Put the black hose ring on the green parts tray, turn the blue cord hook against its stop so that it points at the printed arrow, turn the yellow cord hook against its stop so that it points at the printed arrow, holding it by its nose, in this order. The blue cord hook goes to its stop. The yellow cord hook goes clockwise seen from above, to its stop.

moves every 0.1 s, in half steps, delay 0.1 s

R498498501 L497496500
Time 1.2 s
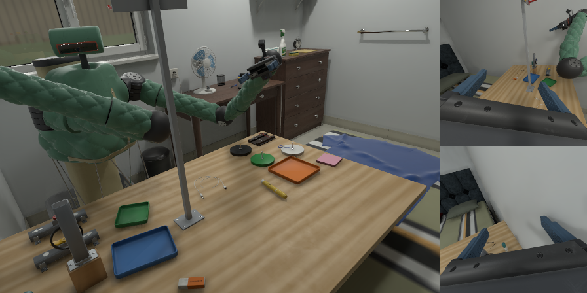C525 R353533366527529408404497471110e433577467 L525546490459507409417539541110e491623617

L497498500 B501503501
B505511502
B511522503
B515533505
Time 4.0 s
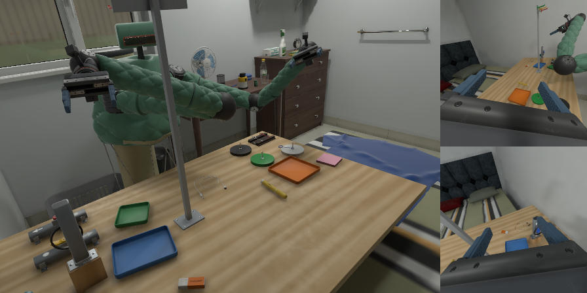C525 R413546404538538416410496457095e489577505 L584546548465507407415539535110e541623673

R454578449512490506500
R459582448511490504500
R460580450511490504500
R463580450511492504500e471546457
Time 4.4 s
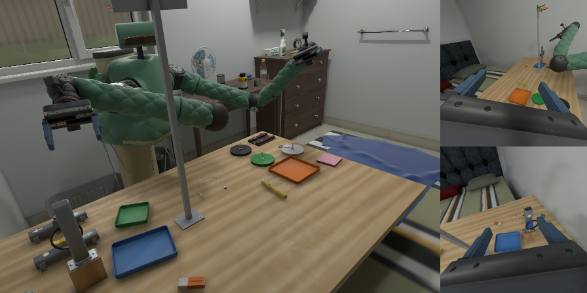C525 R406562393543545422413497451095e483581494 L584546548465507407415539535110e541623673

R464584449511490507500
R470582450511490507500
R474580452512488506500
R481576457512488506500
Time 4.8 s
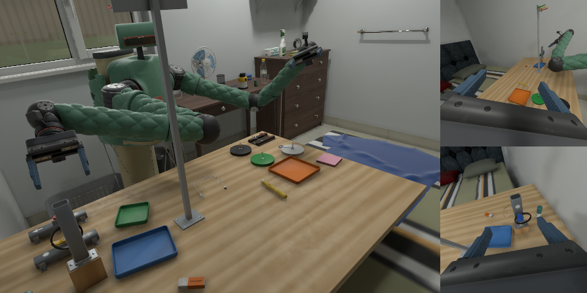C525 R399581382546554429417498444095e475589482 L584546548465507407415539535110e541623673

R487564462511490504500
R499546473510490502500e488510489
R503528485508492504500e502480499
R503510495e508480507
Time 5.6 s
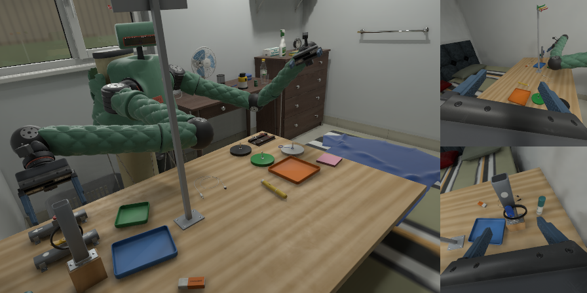C525 R397595373550562439423500436095e469589475 L584546548465507407415539535110e541623673

hold
R498494504 L498498504
R499492506
R499492506
hold
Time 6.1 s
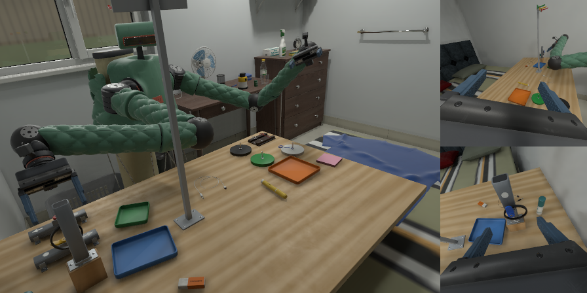C525 R398595373550562439423500436095e469589475 L584546548465507407415539535110e541623673

hold
hold
Re510476510
Re520440515
Re517428515
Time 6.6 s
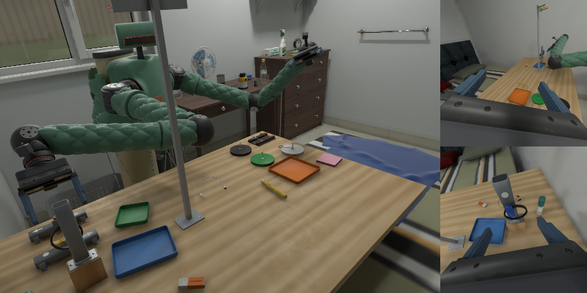C525 R397595373550561439423500436095e469586476 L584546548465507407415539535110e541623673

Re516432513
Re512428516
Re510432515
Re507432515
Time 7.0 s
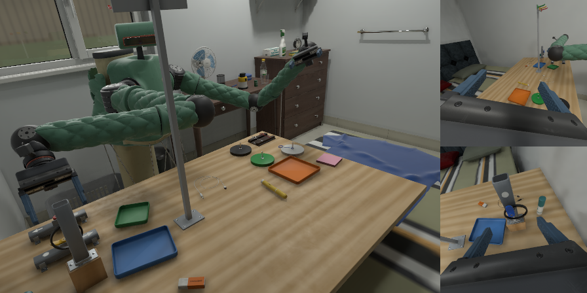C525 R397595373551561439423500436095e471569477 L584546548465507407415539535110e541623673

Re500426513
Re498430514
Re497430515
Re493430513
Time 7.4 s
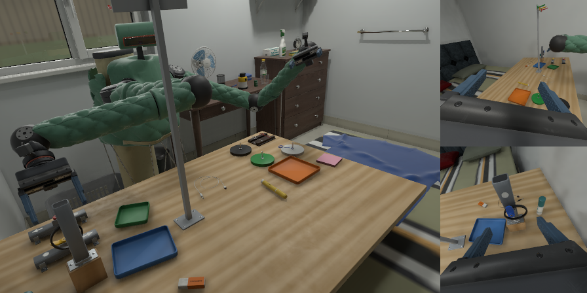C525 R398595373551561439423500436095e470547479 L584546548465507407415539535110e541623673

Re490430513
Re487430513
Re484432512
Re479432512
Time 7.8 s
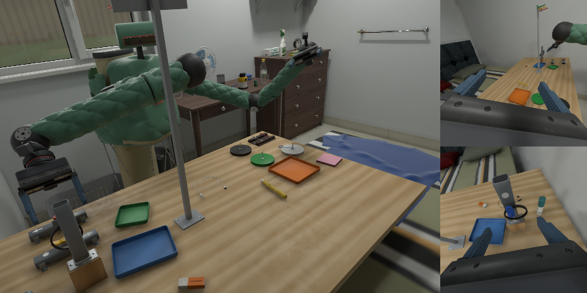C525 R398595373550561439423500436095e465530481 L584546548465507407415539535110e541623673

Re476432512
Re473436511
Re470436511
Re466438509
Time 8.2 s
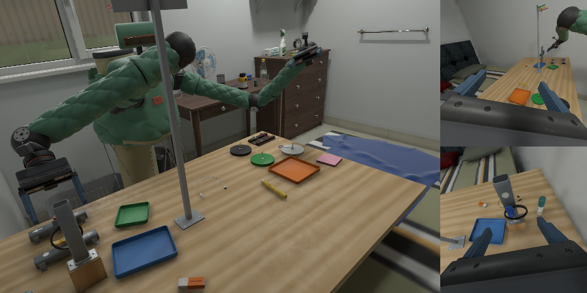C525 R398595373550561439423500436095e457514482 L584546548465507407415539535110e541623673

Re463438509
Re461440508
Re458442508
Re457446507
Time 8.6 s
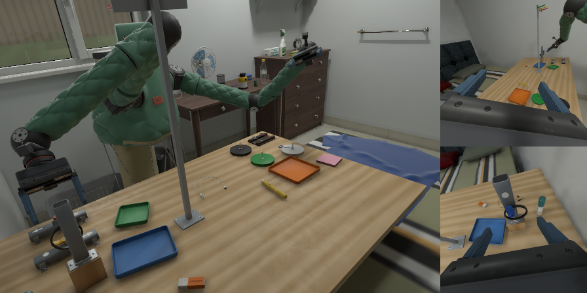C525 R398595373550561439423500436095e446498484 L584546548465507407415539535110e541623673

Re453448505
Re464462503
hold
hold
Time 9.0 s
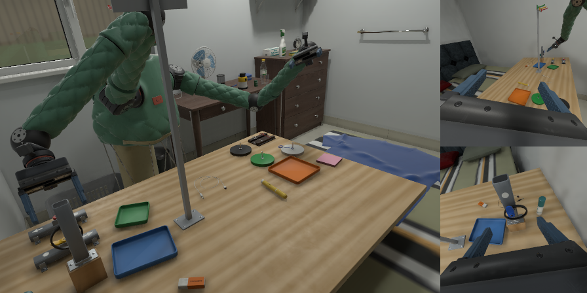C525 R397595373550561439423500436095e438489484 L584546548465507407415539535110e541623673

hold
R507508487507500505497
R516520469512500511500
R525526457514500512497
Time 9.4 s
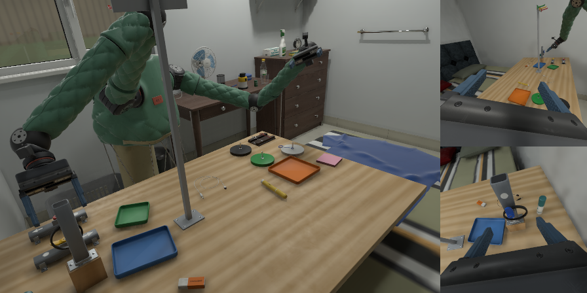C525 R399597371549565441423500436092e438490484 L584546548465507407415539535110e541623673

R529528453513500510500
R524522463508502507497
R518510478
R509500493498500501497
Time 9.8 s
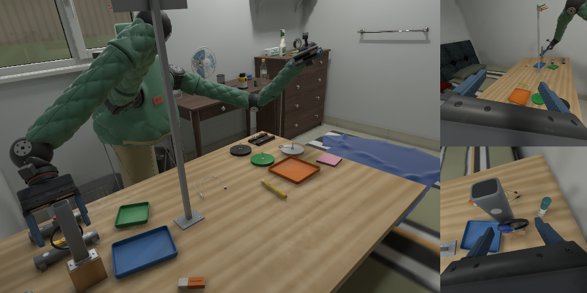C525 R405603362544572447422501437086e442498480 L584546548465507407415539535110e541623673

hold
hold
R498496501499500498497
hold
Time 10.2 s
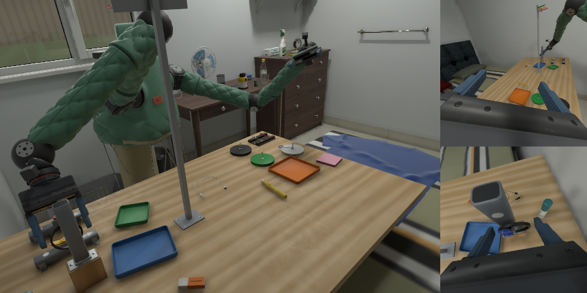C525 R405603361544572446423500437080e443499479 L584546548465507407415539535110e541623673

R498496501500500500497
hold
R498494504500500500497
hold
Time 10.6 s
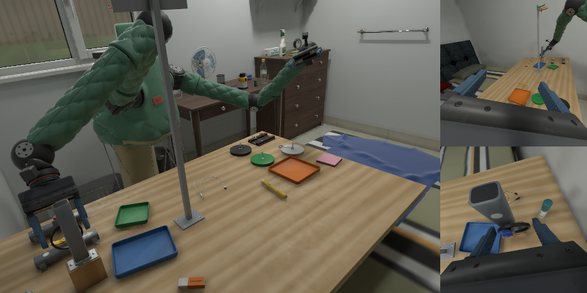C525 R405603361544572446423500437074e443499479 L584546548465507407415539535110e541623673

R500496503500500500497
hold
R500496503500500500497
hold
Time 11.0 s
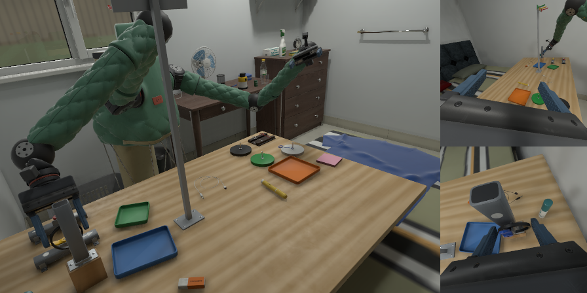C525 R405603361544572446423500437068e443499479 L584546548465507407415539535110e541623673

R498496501500500500497
hold
R498496504500500500497
hold
